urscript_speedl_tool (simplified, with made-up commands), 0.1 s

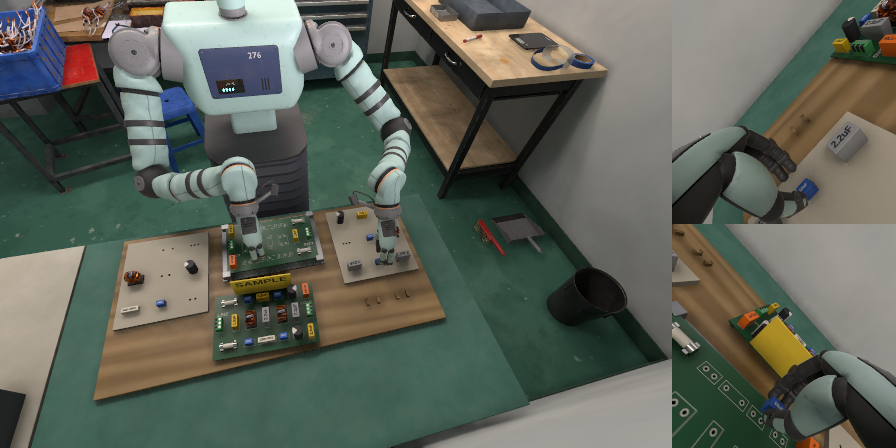R -167 685 412, 0 100 -2, 20 -2 -98, 8, tips 14 29 104, 21 49 105, 5 48 105. L 149 693 419, -1 100 0, -20 -1 98, 20, tips 12 -23 104, 20 -56 105, 5 -56 105. Base. Camera 757, 4 80 60, 100 -5 0

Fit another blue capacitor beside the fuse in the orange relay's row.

right: speedl(in_tool([-0.001, 0.001, 0.019, 0.00, 0.00, 0.00]), a=5)
right: rq_move(255)
right: set_thumb([0.000, 0.000, 0.000])
right: set_index([0.000, 0.000, 0.000])
right: set_middle([0.000, 0.000, 0.000])
left: speedl(in_tool([0.000, 0.000, 0.000, 0.00, 0.00, 0.00]), a=5)
left: rq_move(189)
left: set_thumb([0.000, 0.000, 0.000])
left: set_index([0.000, 0.000, 0.000])
left: set_middle([0.000, 0.000, 0.000])
set_base([0.000, 0.000, 0.00])
